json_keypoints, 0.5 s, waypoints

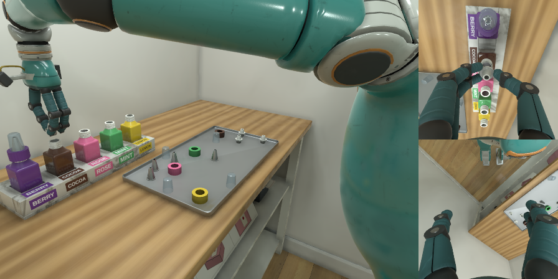R 293 -84 1162, 0 0 -100, 0 100 0, 126, tips 0 -75 146, 12 74 147, -12 74 147. L 395 692 955, 0 1 -100, 74 67 1, 18, tips 0 17 145, 12 -17 146, -12 -18 146. Base. Camera -246 528 1170, 87 -30 -39, -31 -95 3
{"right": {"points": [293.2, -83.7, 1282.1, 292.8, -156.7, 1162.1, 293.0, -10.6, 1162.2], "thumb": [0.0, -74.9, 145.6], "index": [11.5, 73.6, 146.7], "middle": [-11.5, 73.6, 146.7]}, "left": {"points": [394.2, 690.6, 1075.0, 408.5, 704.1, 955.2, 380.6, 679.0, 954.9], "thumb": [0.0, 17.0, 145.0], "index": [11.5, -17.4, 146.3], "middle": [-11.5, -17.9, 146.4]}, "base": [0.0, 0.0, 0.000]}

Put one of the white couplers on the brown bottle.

{"right": {"points": [292.9, -83.9, 1282.0, 292.5, -156.9, 1161.9, 292.7, -10.8, 1162.1]}, "left": {"points": [393.1, 690.7, 1067.4, 402.0, 699.4, 947.5, 385.0, 684.0, 947.3], "thumb": [0.0, 11.4, 142.9], "index": [11.5, -12.8, 144.9], "middle": [-11.5, -14.1, 145.0]}}
